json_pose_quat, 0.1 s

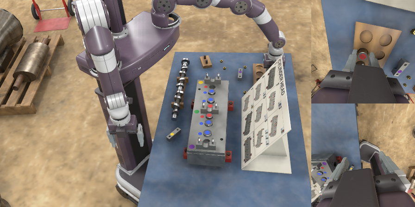R 283 -333 231, 1 0 -100, -79 -61 0, 94. L 453 491 37, 0 0 -100, -87 -50 0, 38. Base. Camera 975 -797 1196, -53 49 -69, 75 65 -12
{"right": {"position": [0.283, -0.333, 0.231], "rotation": [0.000, -0.897, 0.443, -0.004], "gripper": 0.094}, "left": {"position": [0.453, 0.491, 0.037], "rotation": [0.000, -0.866, 0.500, 0.001], "gripper": 0.038}, "base": [0.000, 0.000, 0.000]}

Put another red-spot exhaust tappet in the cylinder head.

{"left": {"gripper": 0.017}}
